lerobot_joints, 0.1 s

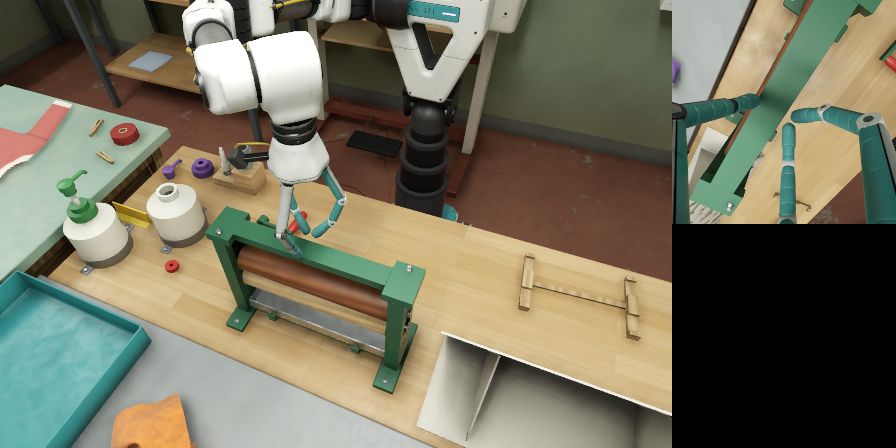R joints 107 16 -87 62 -84 100 43, 646 -3 261, 4 1 -100, -100 -6 -4, 29, tips 0 -36 198, 7 11 195, -8 11 195. Torso joints 292. Base. Camera 1041 282 830, -58 -33 -75, -45 89 -5
{"j1.pos": 107.2, "j2.pos": 16.3, "j3.pos": -86.9, "j4.pos": 61.7, "j5.pos": -84.0, "j6.pos": 99.5, "j7.pos": 42.5, "grip.pos": 17, "thumb_x.pos": 0.0, "thumb_y.pos": -35.7, "thumb_z.pos": 198.4, "index_x.pos": 7.4, "index_y.pos": 11.1, "index_z.pos": 195.3, "middle_x.pos": -8.3, "middle_y.pos": 11.1, "middle_z.pos": 195.4, "t1.pos": 291.7, "forward.pos": 0.0, "left.pos": 0.0, "turn_left.pos": 0.0}

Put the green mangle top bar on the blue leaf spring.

{"j1.pos": 108.1, "j2.pos": 29.8, "j3.pos": -85.4, "j4.pos": 82.0, "j5.pos": -88.2, "j6.pos": 93.3, "j7.pos": 47.9, "grip.pos": 26, "thumb_x.pos": 0.0, "thumb_y.pos": -34.7, "thumb_z.pos": 199.4, "index_x.pos": 24.4, "index_y.pos": 14.1, "index_z.pos": 199.3, "middle_x.pos": -24.3, "middle_y.pos": 14.1, "middle_z.pos": 199.4, "t1.pos": 291.6, "forward.pos": 0.0, "left.pos": -0.1, "turn_left.pos": 0.0}
